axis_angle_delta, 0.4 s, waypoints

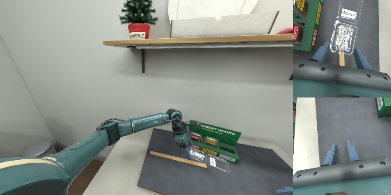R 500 -352 50, -13 68 -72, 98 18 -1, 28. L 520 -9 94, -2 -50 -87, -100 3 0, 67. Base. Camera 112 40 548, 82 40 -41, 44 -90 0

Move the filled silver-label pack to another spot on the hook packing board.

right position: 0.0 0.0 0.0
left position: -3.7 -11.3 -1.0; rotation: 0.02 -0.01 1.00 8.6; gripper: 6.4
